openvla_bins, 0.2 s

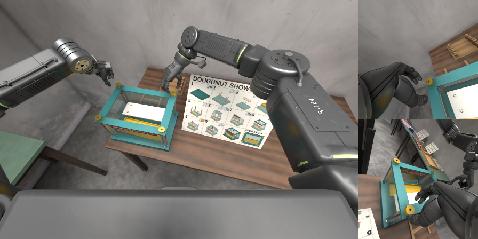R -28 -137 588, -1 53 85, -87 42 -27, 34, tips 13 16 104, 20 62 105, 5 63 105, -8 34 55, -18 33 50. L -300 -170 578, 0 53 85, 13 84 -52, 34, tips 13 -16 104, 20 -63 106, 5 -63 105, -8 -34 55, -18 -33 50. Base. Head 0 58. Camera 669, 0 -52 -85

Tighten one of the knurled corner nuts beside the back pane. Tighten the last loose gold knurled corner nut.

128 128 128 128 128 128 108 128 128 128 128 128 128 128 128 128 128 128 128 128 128 128 130 122 136 129 114 105 108 128 128 128 128 128 128 128 128 128 128 128 128 128 128 128 128 128 128 128 128
